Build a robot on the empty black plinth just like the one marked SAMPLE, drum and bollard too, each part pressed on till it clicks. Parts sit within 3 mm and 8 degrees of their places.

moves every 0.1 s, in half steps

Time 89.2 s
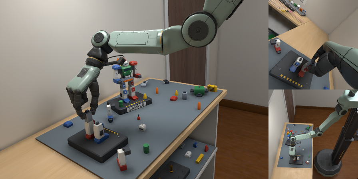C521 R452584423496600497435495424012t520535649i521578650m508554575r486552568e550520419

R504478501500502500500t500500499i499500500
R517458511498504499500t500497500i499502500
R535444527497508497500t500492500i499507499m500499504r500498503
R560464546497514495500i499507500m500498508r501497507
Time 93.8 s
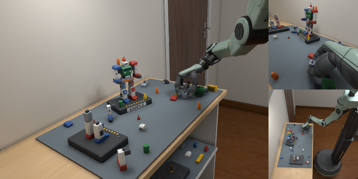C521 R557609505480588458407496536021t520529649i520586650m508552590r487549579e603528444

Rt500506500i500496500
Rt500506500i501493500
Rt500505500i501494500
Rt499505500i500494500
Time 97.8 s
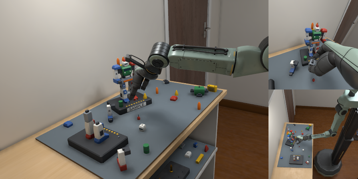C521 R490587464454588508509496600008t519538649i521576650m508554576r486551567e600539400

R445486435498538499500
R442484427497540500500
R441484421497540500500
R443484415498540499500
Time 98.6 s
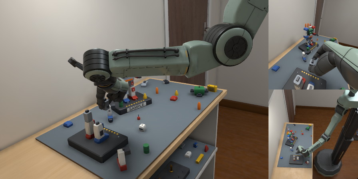C521 R467579427464588532561496579008t519538649i521576650m508554576r486551567e560528393

R465494415496516499500
R473504430496510499500
R484518455
R491524477
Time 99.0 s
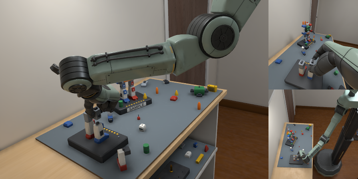C521 R462581414467588534566496575008t519538649i521576650m508554576r486551567e547520386

R498518493
R500508500
hold
hold
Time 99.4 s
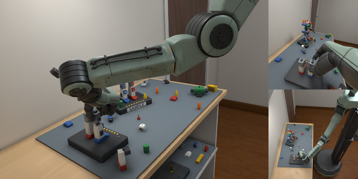C521 R462583414467588533566497575008t519538649i521576650m508554576r486551567e546520386

hold
hold
R500500500
Rt503521493
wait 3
R499500502500502500500
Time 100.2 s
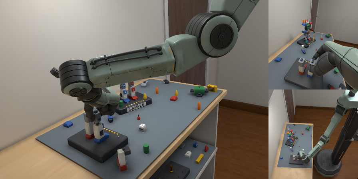C521 R462583414467588533566497575008t519538648i521576650m508554576r486551567e546520386

R499502502
R500504500
R500506500
R500506500
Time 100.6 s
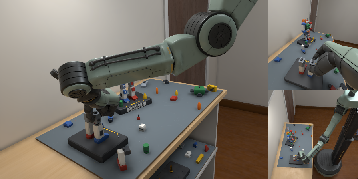C521 R462584414467588533567497574008t519538648i521576650m508554576r486551567e546519386

R500510500
R500512500
R500508500
hold
hold
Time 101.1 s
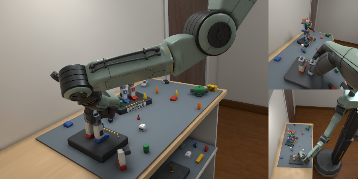C521 R462586414467588533567497574008t520538648i521576650m508554576r486551567e545519386

R500510500t504523492i504478492
R500518500t503524492i504477492
R500522500
R502524501
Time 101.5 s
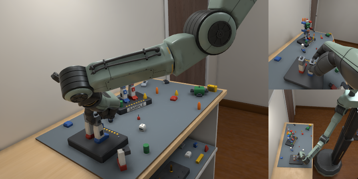C521 R462586414466588534567497574008t521538648i521576650m508554576r486551567e544518385

R500524503
R500522503
R500512503
R500504503
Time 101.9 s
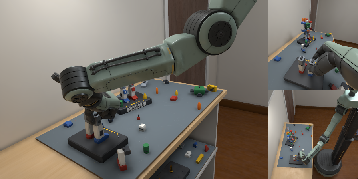C521 R462586414466588534567497574008t521538648i521576650m508554576r486551567e545518385

R499498502
R499494502
R502494501
hold
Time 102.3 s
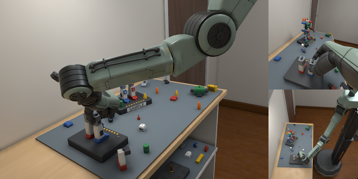C521 R462586414467589533567497574008t520538648i521576650m508554576r486551567e545519386

hold
R500494500t502518494i503482494
Rt501506499i501494499
R500492500t500499500i500501500
R500490500
R500484500t501500500
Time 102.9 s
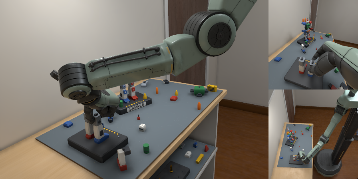C521 R461584414467588533567497574011t519536649i521579650m508554576r486551567e545519386

R503478503t501500500i500500499
R512460513t501497500i500502500
R522442524501498498500t500492499i499507500m500499503r500499503
R539446541498496499500t500489499i499510500m500499507r500497507
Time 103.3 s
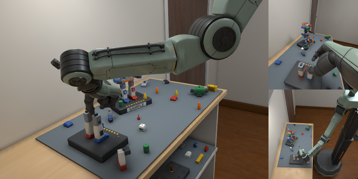C521 R464575416467589533566497575016t520533649i521581650m508554577r487551568e550522387

R558468562498496499500t500489500i499511500m500500507r500497508
R570484575500496497500t500489500i500511500m500500507r500499507
R576488583500494497500t500489500i500511500m500500506r500500505
R579490586498494496500t500489500i500511500m500499505
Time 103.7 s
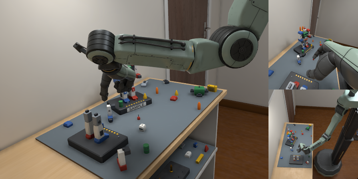C521 R478570432467590529563498578037t520518648i520596650m508553586r487548578e566531395

R581490587498492496500t500489500i500511500r500500502
R581490587498492496500t500489500i500510500
R581492587500492494500t500489500i500510500m500500501
R581492587500492494500t500489500i500510500
